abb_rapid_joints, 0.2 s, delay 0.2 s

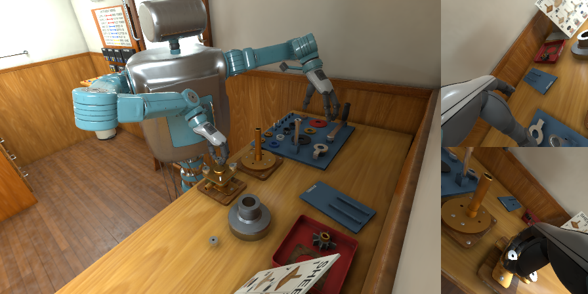R joints 108 15 -107 135 -131 81 -75, 355 9 937, 0 0 -100, 92 39 -1, 16, tips 16 31 124, 24 62 125, 6 62 125. L joints 121 86 -98 128 75 -73 45, 444 357 1052, 0 0 -100, -100 0 0, 96, tips 15 12 123, 24 -106 124, 6 -106 125. Torso joints 277. Base. Camera 959 -231 1397, -78 33 -54, 44 89 -9
T_ROB_R: MoveAbsJ [107.6,14.8,-106.9,134.7,-131.1,80.8,-75.0], vmax, fine, tool0;
T_ROB_R: g_MoveTo 15.8;
T_ROB_R: Set_thumb [15.6,30.9,123.9];
T_ROB_R: Set_index [23.6,61.6,125.2];
T_ROB_R: Set_middle [5.8,61.9,125.0];
T_ROB_L: MoveAbsJ [121.4,85.8,-97.9,128.2,75.3,-73.3,44.5], vmax, fine, tool0;
T_ROB_L: g_MoveTo 96.0;
T_ROB_L: Set_thumb [14.6,12.1,123.0];
T_ROB_L: Set_index [24.1,-105.9,124.2];
T_ROB_L: Set_middle [6.4,-106.3,125.1];
Set_torso [277.0];
Set_base [0.0,0.0,0.0];

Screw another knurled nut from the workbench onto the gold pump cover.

T_ROB_R: MoveAbsJ [104.0,-1.8,-102.3,119.7,-109.9,108.5,-30.9], vmax, fine, tool0;
T_ROB_R: g_MoveTo 0.4;
T_ROB_R: Set_thumb [18.4,59.8,110.9];
T_ROB_R: Set_index [21.5,46.8,119.2];
T_ROB_R: Set_middle [5.1,48.2,118.1];
T_ROB_L: MoveAbsJ [121.3,85.6,-98.0,128.2,75.2,-73.3,44.7], vmax, fine, tool0;
T_ROB_L: Set_thumb [14.7,12.1,123.2];
T_ROB_L: Set_index [24.2,-105.4,124.3];
T_ROB_L: Set_middle [6.3,-106.5,125.1];
Set_base [0.1,-0.1,0.0];
